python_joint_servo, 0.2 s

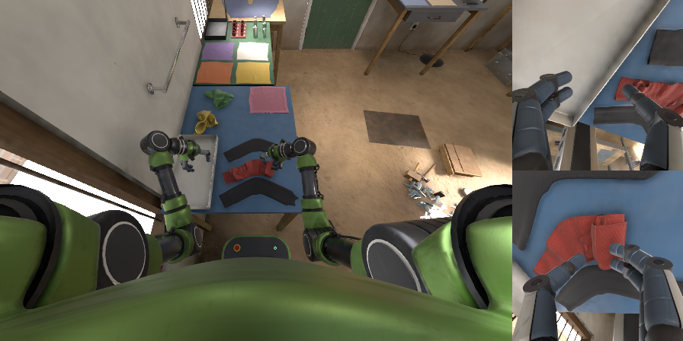R joints -5 2 106 49 -83 118, 509 -65 830, 8 24 -97, -29 -92 -26, 31, tips 0 -25 145, 12 23 147, -12 24 147. L joints 19 4 116 46 -105 118, 482 263 882, 4 -8 -100, 47 -88 9, 66, tips 0 42 146, 12 -41 147, -12 -41 147. Torso joints 589. Base. Head 0 63. Camera 96 1 1575, 45 0 -89, 0 -100 0
right.servo_j([-0.093, 0.042, 1.843, 0.861, -1.443, 2.057])
right.gripper.move(0.031)
right.move_thumb(0.000, -0.025, 0.145)
right.move_index(0.012, 0.023, 0.147)
right.move_middle(-0.012, 0.024, 0.147)
left.servo_j([0.328, 0.065, 2.032, 0.808, -1.827, 2.060])
left.gripper.move(0.066)
left.move_thumb(0.000, 0.042, 0.146)
left.move_index(0.012, -0.041, 0.147)
left.move_middle(-0.012, -0.041, 0.147)
torso.move(0.589)
base.move(0.000, 0.000, 0.000)
head.move(0.001, 1.101)

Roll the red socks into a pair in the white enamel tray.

right.servo_j([-0.023, 0.016, 1.828, 0.950, -1.451, 1.974])
head.move(0.003, 1.100)
